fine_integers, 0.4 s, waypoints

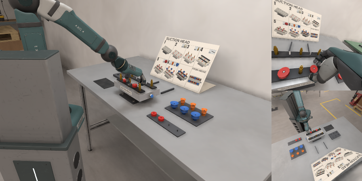R 296 -335 108, 37 3 -93, 7 -100 0, 37, tips 15 21 124, 24 73 125, 7 73 125. Base. Camera -639 -385 511, 90 4 -43, 4 -100 -1
29579,-33546,10796,-30651,-1086,-5980,3675,1516,2111,12411,2425,7257,12514,687,7315,12508,0,0,0

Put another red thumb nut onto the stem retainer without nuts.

29067,-33866,16203,-30690,-1086,-5865,3746,1542,2044,12407,2424,7317,12512,681,7277,12487,9,0,-2
